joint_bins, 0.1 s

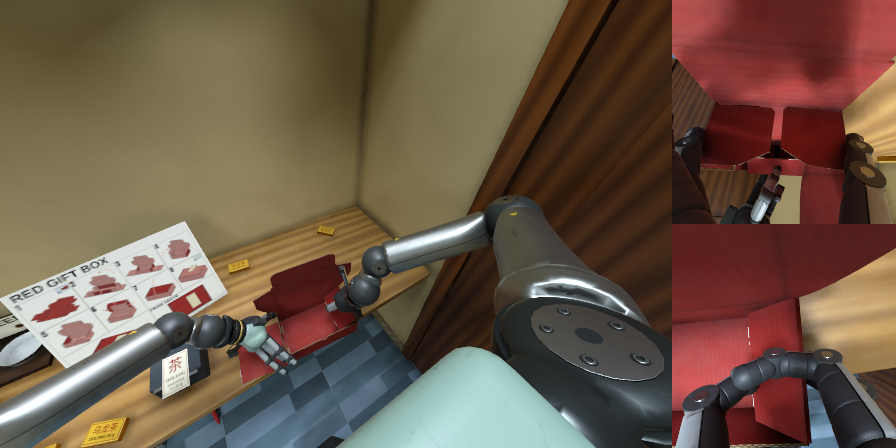R joints 68 62 -105 120 -45 -45 -131, 459 -269 846, 41 0 -91, -11 -99 -4, 31, tips 0 -22 141, 23 -22 97, 0 27 147, -23 28 147. L joints 62 25 -97 84 -35 6 -45, 483 -68 821, -6 -67 -74, 100 -9 1, 126, tips 0 73 147, 23 -103 129, 0 -86 141, -23 -103 128. Torso joints 813. Base. Camera 126 -43 1548, 64 -39 -66, -52 -86 0

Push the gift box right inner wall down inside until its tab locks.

129 129 129 129 126 128 129 36 128 127 129 128 128 128 128 129 128 128 131 128 128 128 128 128 128 128 128 248 128 129 127 128 128 128 128 128 128 128 128 128 128 128 128 128
